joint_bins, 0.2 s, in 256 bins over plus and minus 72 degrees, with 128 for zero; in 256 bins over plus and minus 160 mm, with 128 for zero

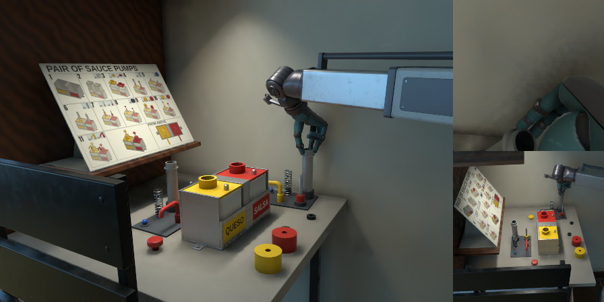R joints 29 93 200 -37 -96 95, 587 -433 159, 1 -1 -100, -60 -80 0, 24, tips 14 26 122, 24 65 123, 6 66 123, -8 29 72, -16 31 63. Torso joints 705. Base. Camera 385 603 388, 40 -89 -22, -91 -41 -3

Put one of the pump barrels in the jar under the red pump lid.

128 131 129 128 126 126 25 128 128 128 128 128 128 128 128 128 128 127 126 128 128 126 128 128 128 128
